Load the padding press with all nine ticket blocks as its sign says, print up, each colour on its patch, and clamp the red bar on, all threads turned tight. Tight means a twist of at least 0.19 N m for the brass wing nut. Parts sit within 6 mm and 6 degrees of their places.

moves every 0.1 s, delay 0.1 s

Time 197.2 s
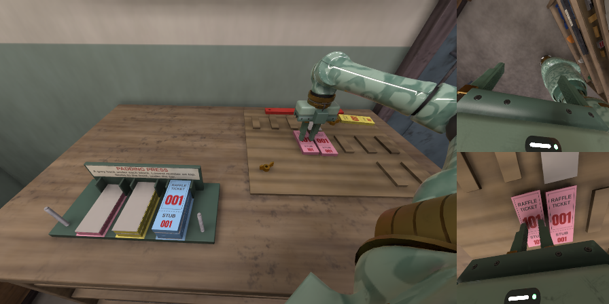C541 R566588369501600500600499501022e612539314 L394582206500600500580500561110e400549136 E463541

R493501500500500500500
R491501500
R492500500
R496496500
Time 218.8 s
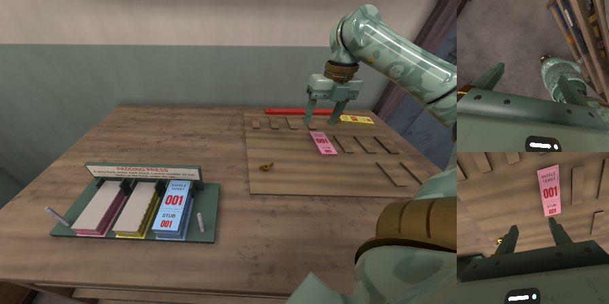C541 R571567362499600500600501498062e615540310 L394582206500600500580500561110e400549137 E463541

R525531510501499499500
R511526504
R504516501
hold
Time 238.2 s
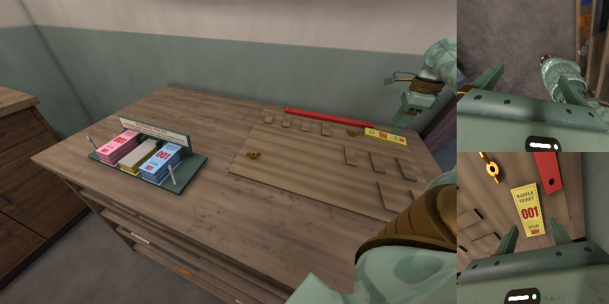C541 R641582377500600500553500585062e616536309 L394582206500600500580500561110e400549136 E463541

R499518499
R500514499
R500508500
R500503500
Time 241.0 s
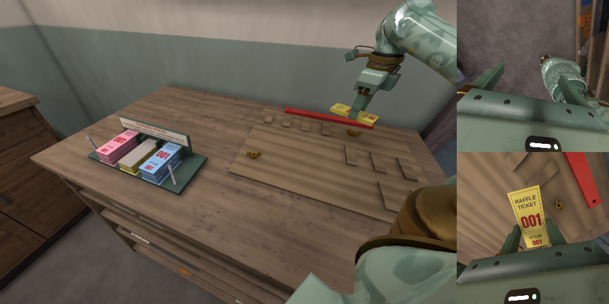C541 R590563368502600501578498562050e619532305 L395582206500600500580501561110e400548136 E463541

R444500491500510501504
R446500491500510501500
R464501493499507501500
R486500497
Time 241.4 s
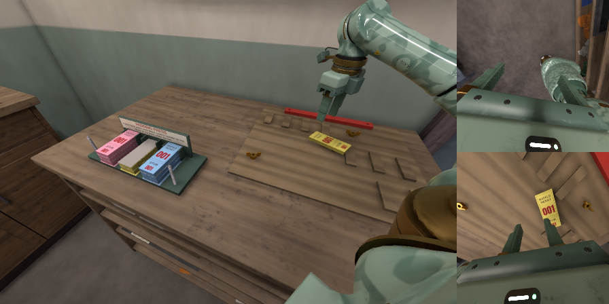C541 R570563364502600501586498551044e614534312 L394582206500600499580500561110e400549136 E463541

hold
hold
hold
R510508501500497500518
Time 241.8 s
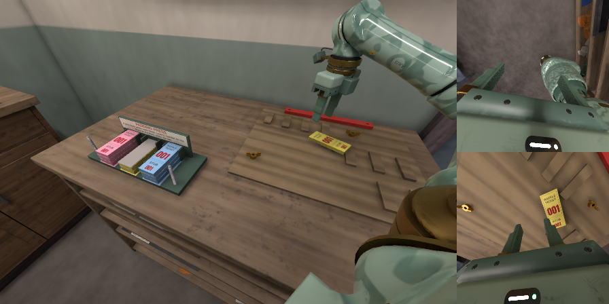C541 R569563364501600500586499551044e613534313 L394582206500600500580500561110e400549136 E463541

R521518502500494500500
R531525503500492500500
R535529503500491501500
R530525503500492501500
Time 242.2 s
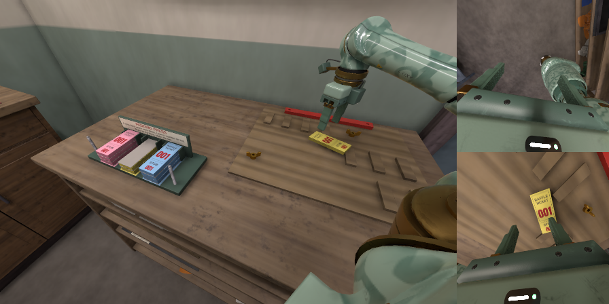C541 R581574365500600500580500560062e619533305 L394582206500600500580500561110e400549136 E463541

R522517502500494500500
R511508501500496500500
R503502500
hold
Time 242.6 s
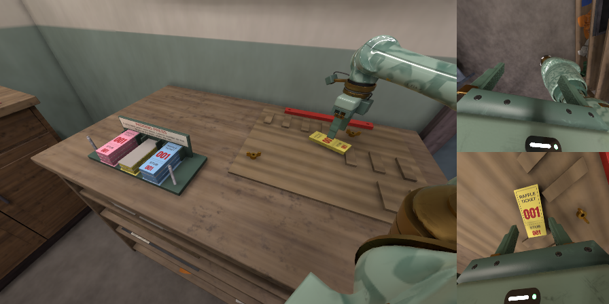C541 R586578366500600500576500565062e620533303 L394582206500600500580500561110e400549136 E463541

hold
hold
R500508500499500496500
R500516500497501494500
R500520501498501495500
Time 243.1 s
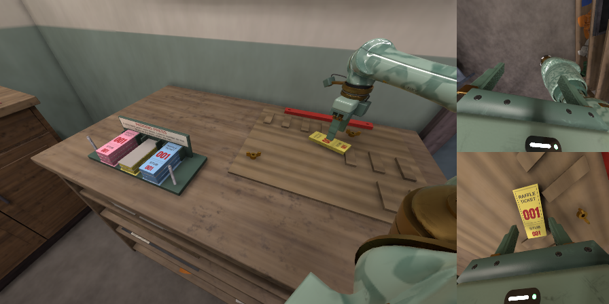C541 R586582366504600498577498564062e619533304 L394582206500600500580500561110e400549136 E463541

R501520500499500497500
R501515499
R500509499
R500504500
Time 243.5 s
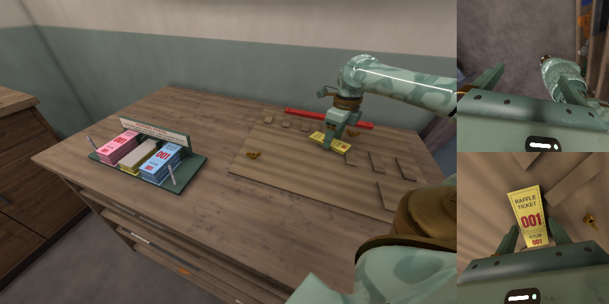C541 R586589366507600497576496564062e619533305 L394582206500600500580500561110e400549136 E463541

hold
hold
R500499499500500500482
hold
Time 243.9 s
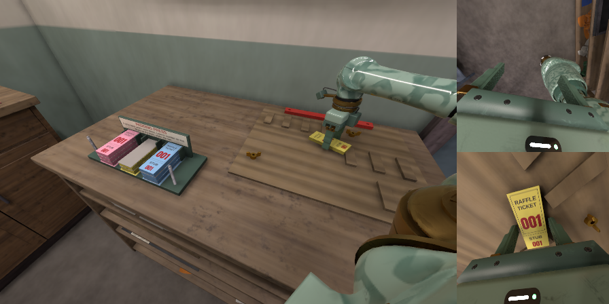C541 R586589366507600497576496564051e619533305 L394582206500600500580500561110e400549136 E463541

hold
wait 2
R500499500500500500494
R500497500
R500485500
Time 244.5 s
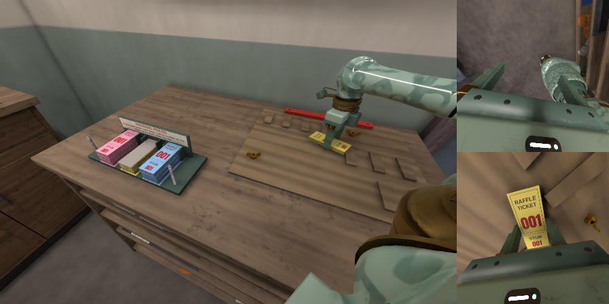C541 R586589366507600497576496564049e619533305 L394582206500600500580500561110e400549136 E463541

R499471499
R493459498
R485453497500501500500e492503513
R471458496500505501500
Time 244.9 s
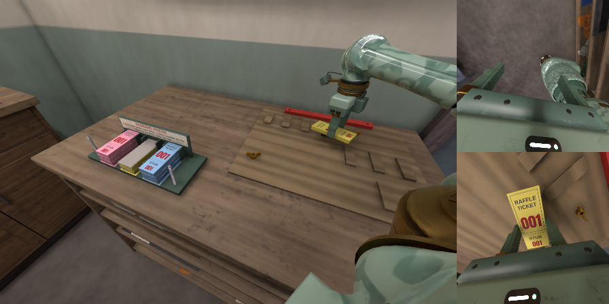C541 R583573366507600497577496564049e617533307 L394582206500600500580500561110e400549137 E463541

R459467494501510501500
R450481492501512501500
R445492491501511502500
R445498491501510503500
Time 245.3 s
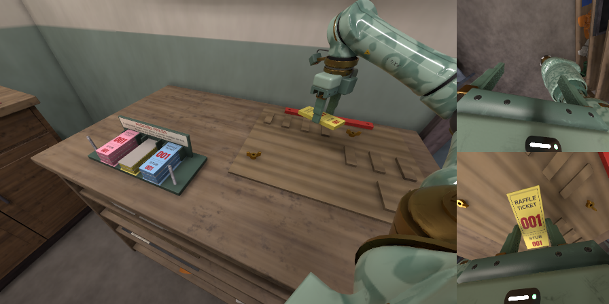C541 R563563362505600498586497551049e609536317 L394582206500600500580500561110e400549136 E463541

R445499491501510503500e476503524
R445499490501509502500e472497524
R445499490501507502500e470493523
R444500490501506502500e469489521
